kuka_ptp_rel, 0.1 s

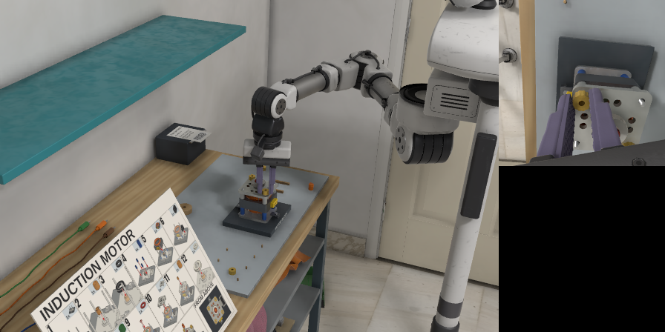R joints 60 95 -85 132 97 -90 -36, 590 40 940, 0 1 -100, 95 31 0, 16. Torso joints 644. Base. Camera 102 1380 1733, 33 -83 -46, -92 -38 2

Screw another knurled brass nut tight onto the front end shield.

PTP_REL {A1 -0.22, A2 1.08, A3 -0.72, A4 0.00, A5 0.21, A6 0.85, A7 12.98}
GRIP(8.9)
SET_torso({t1 1.4})
